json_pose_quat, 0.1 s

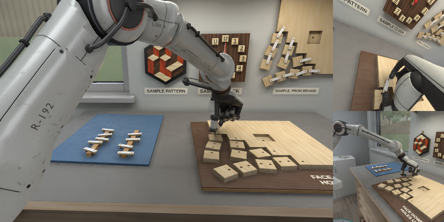R 519 -610 52, 1 1 -100, 64 -77 0, 29, tips 23 32 157, 23 101 157, 9 64 89, -14 61 80, -31 60 72. Base. Camera -145 -185 389, 90 -28 -32, -30 -95 -1
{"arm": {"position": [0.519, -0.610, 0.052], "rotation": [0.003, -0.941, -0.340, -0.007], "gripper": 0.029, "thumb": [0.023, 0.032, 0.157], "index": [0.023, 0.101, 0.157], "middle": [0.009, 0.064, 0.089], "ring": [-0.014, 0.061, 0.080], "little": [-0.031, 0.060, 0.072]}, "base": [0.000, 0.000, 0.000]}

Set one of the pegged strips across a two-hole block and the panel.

{"arm": {"position": [0.518, -0.610, 0.043], "rotation": [0.008, -0.942, -0.335, -0.011], "gripper": 0.014, "thumb": [0.024, 0.038, 0.155], "index": [0.024, 0.096, 0.155], "middle": [0.009, 0.063, 0.090], "ring": [-0.014, 0.060, 0.081]}}
